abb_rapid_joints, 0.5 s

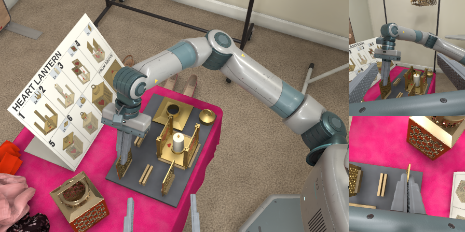R joints 115 32 -92 77 -64 84 -19, 700 -133 114, 15 37 -92, 92 -39 0, 2. L joints 78 31 -22 96 -60 72 -12, 576 84 316, 1 -100 -7, -99 -2 10, 128. Torso joints 315. Base. Camera 556 413 1150, -1 -56 -83, -100 1 1
T_ROB_R: MoveAbsJ [115.2,32.4,-91.6,77.1,-63.7,83.8,-19.2], vmax, fine, tool0;
T_ROB_R: g_MoveTo 1.6;
T_ROB_L: MoveAbsJ [78.3,31.4,-22.4,95.8,-60.4,71.5,-12.2], vmax, fine, tool0;
T_ROB_L: g_MoveTo 128.0;
Set_torso [315.3];
Set_base [0.0,0.0,0.0];

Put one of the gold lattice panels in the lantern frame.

T_ROB_R: MoveAbsJ [125.3,28.0,-93.4,69.9,-63.4,89.1,-2.0], vmax, fine, tool0;
T_ROB_R: g_MoveTo 0.0;
Set_base [0.2,0.0,0.0];
